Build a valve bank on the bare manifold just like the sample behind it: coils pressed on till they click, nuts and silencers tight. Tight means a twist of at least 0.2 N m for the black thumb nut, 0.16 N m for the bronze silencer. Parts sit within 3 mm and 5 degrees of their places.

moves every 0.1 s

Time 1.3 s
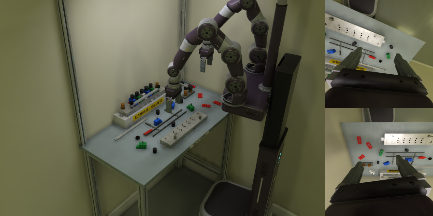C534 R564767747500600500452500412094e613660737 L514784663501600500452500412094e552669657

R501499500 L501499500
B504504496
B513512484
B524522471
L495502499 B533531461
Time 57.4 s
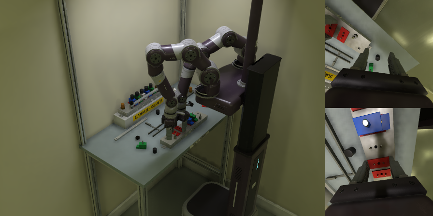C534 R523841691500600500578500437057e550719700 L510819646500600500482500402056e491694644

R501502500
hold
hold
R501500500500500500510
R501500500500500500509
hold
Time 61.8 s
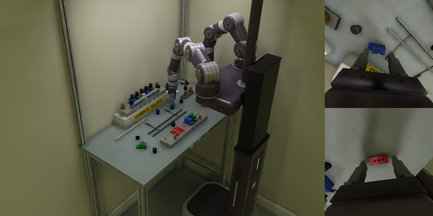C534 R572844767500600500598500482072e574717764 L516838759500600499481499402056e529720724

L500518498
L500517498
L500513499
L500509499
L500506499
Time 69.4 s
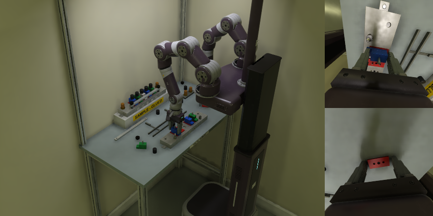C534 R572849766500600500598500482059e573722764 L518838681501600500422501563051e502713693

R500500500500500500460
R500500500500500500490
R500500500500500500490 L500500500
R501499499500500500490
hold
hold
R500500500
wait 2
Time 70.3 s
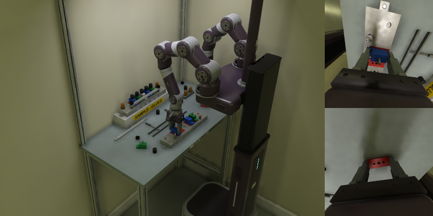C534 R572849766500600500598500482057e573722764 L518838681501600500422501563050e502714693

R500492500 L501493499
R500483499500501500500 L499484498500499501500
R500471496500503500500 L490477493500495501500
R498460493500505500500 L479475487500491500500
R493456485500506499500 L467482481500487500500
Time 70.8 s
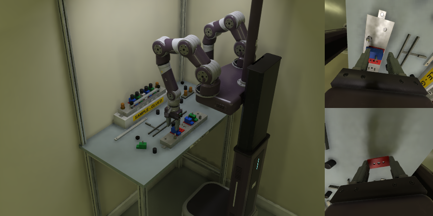C534 R571837765499600500597501478057e574710762 L513829678500600500418500557050e499704687

R487460476500507499500 L458491476500484500500
R481473467499507499500 L454499475500483500500
R476485460499508500500 L454503475500483500506
R474493457499508500500 L455505476499483500500
R473496456499508500500 L455505476499483501500
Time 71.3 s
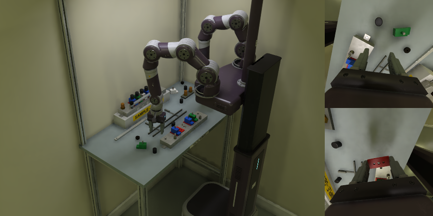C534 R560824747500600501593500464057e565698743 L489829665501600501404501529056e488701665

R472498456499509500500 L458507478500484501500
R472498456499509500500e495501478 L463509481500487501500e484512481
R472497455499508501500 L474510486500492501500
R472497455500508501500 L485509492500495500500
R473499455499508500500e492503463 L494505497
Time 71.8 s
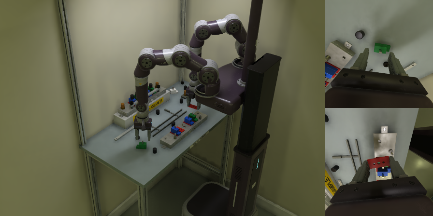C534 R544824722500600501586501449057e553697721 L472834657501600500400501509056e482707656

R472500455499508500500e504506467 L499501499500499501500
R474505457500508499500e504513469 Le495500499
R475511461501507500500
R483521471500505501500 L501499500
R491528483499504501500
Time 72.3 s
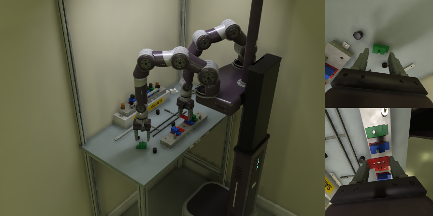C534 R531829701501600501579500439057e551705705 L471834656500600500400500508056e480707656

R497523493
R500515499
R502507500
hold
hold
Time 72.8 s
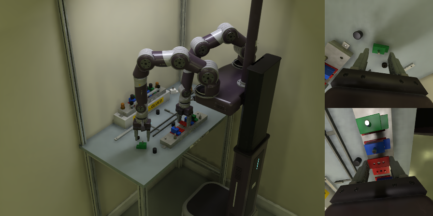C534 R530837699500600500578500437057e550713704 L471834656500600500400500508056e481707656

hold
hold
hold
R502499501 L502498501
R502499502
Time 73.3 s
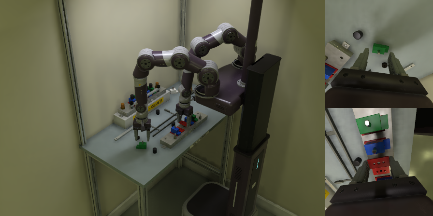C534 R530837699500600500578500437057e550713704 L471834656500600500400500508056e481707656

hold
hold
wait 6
R501500500
R501501499500501500500
R502502499
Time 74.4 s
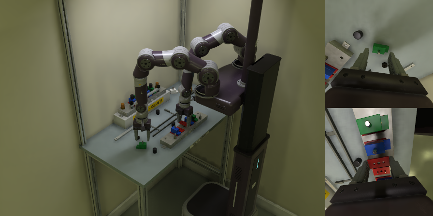C534 R530837699500600500577500437057e550713704 L471834656500600500400500508056e481707656

R502502500
R501502500
R501503500
R501504500
R501503500
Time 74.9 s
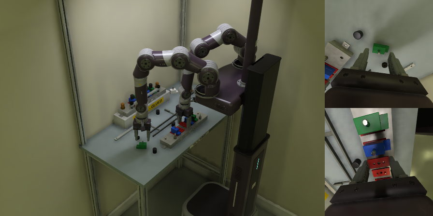C534 R530839699500600500577500436057e549715704 L471834656500600500400500508056e481707656

R502503500
R502504500
R501504500
R501503500
R501502500
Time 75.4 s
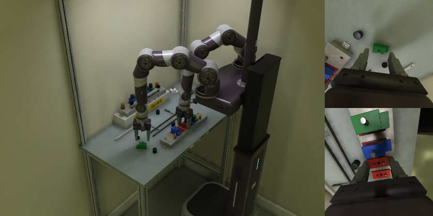C534 R530842699500600500577500436057e549717704 L471834656500600500400500508056e481707656

hold
hold
L502505501
L501512502
L501516502
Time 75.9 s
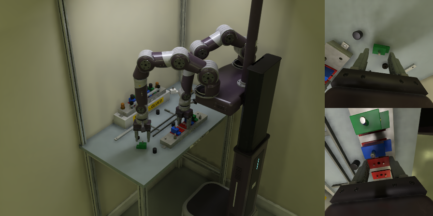C534 R530842699500600500577500437057e549717704 L472837657500600500400500508056e480710656

L501518501
L501516501
L501513501
L502509500
L501506500
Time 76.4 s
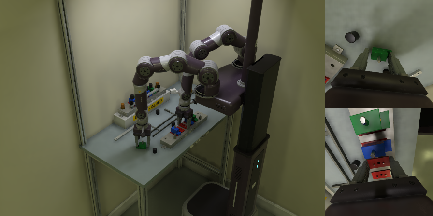C534 R530842699500600500577500437057e549717704 L471846657500600500400500508056e479718657

hold
hold
hold
R502500500500500500510 L501499500500501500460
R502500500500500500509 L501499500500500500460
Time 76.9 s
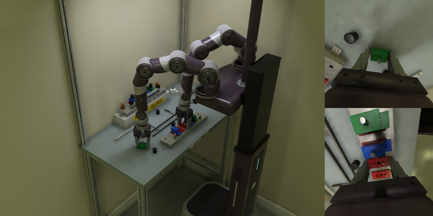C534 R530842699500600500577500437059e549717704 L471847657500600500400500509042e479719657

L502499500500500500460
R501500501
hold
hold
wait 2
R501492501500501500500 L501491501500496500500
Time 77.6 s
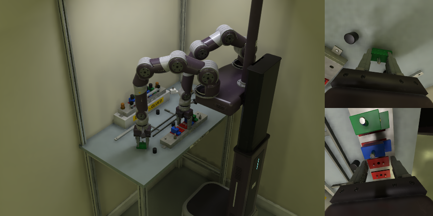C534 R530842699500600500577500437066e549717704 L472847657500600500400500509041e479719657

R501482502500502500500 L502482501500491500500
R500470506500503500500 L508472504500482500500
R500462513500504500472 L515464508500472500500
R498465527500505500500 L524464513501464500500
R496475541500507500500 L531468518501458500500
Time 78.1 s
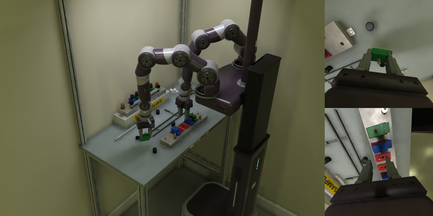C534 R529826705500600500573500432038e551703710 L477832661499600500406499466041e483704660

R495489549500507500500 L535475521501456499500
R495499553501507499500 L536481522501455499500
R494503554501508499500 L536485522501455499500
R494503553501508500500 L536488521502456499500
R495503553501508501500 L538491521502455499500
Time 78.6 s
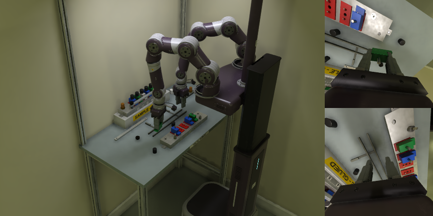C534 R526825734501600499562499422038e550702731 L496821672499600499464499407041e494694674

R494503554501509501500 L539493522502455499500
R495504554501509500500 L540496523501455499500
R494504554501508500500 L541500524501456499500
R494503554501508500500 L541508524502457499500
R494503554501509500500 L538516523502459499500
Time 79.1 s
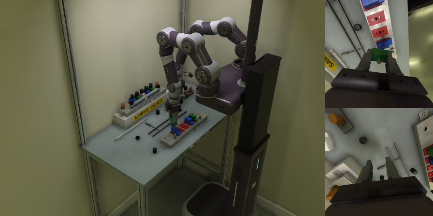C534 R523827764501600499549499413038e551707751 L517821685499600499547500411041e507695694

R494503554501509501500 L528524516501466499500
R494503554501508501500 L516528508501474499500
R493504553501507500500 L507522502501485499500
R493504552501507500500 L502514500501495500500
R493505550502506500500 L501507499
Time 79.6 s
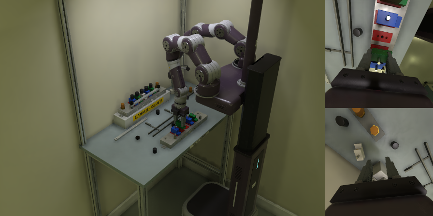C534 R519829794501600498535498406038e555718767 L525833690500600500578500437041e513708704

R495507545502505501500
R497510532501504501500
R498510518
R499506507
hold
